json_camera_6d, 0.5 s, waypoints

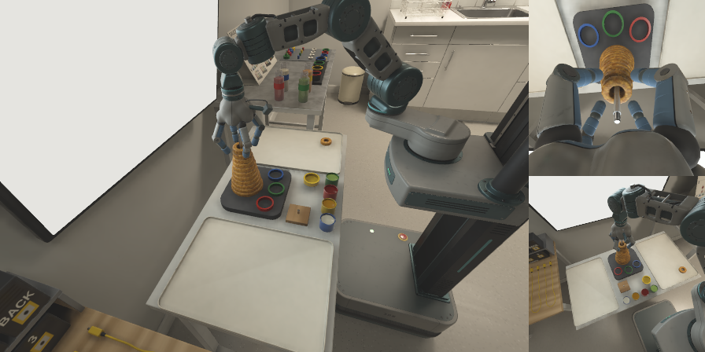R -73 -96 752, 6 74 68, -92 31 -26, 68, tips 0 -44 158, 44 0 157, 0 44 158, -44 0 157. Base. Camera 632, -6 -74 -67
{"arm": {"position": [-0.073, -0.096, 0.752], "rotation": [0.396, 0.605, -0.691, -0.917, 0.305, -0.258], "gripper": 0.068, "thumb": [0.000, -0.044, 0.158], "index": [0.044, 0.000, 0.157], "middle": [0.000, 0.044, 0.158], "ring": [-0.044, 0.000, 0.157]}, "base": [0.000, 0.000, 0.000]}

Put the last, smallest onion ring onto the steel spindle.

{"arm": {"position": [-0.070, -0.161, 0.704], "rotation": [0.408, 0.624, -0.666, -0.913, 0.266, -0.310], "gripper": 0.069, "thumb": [0.000, -0.044, 0.158], "index": [0.044, 0.000, 0.157], "middle": [0.000, 0.044, 0.158], "ring": [-0.044, 0.000, 0.157]}, "base": [0.000, 0.000, 0.000]}
